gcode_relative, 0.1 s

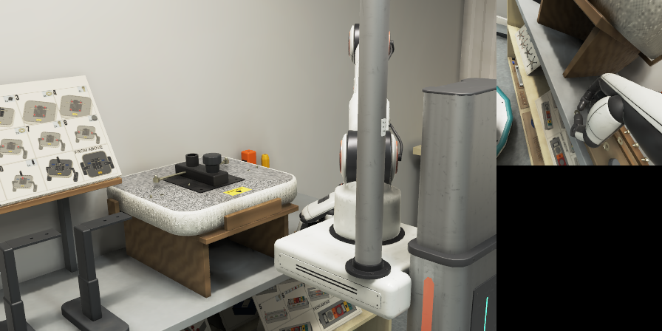R 412 -228 -2, 3 2 -100, 77 63 3, 0, tips 25 50 155, 26 81 157, 9 62 97, -14 57 87, -30 57 78. Base. Camera -692 1026 748, 72 -64 -27, -67 -74 -3

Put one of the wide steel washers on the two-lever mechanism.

G91 G1 X0.2 Y0.2 Z2.6 A0.0 B0.0 C0.0 S0.0
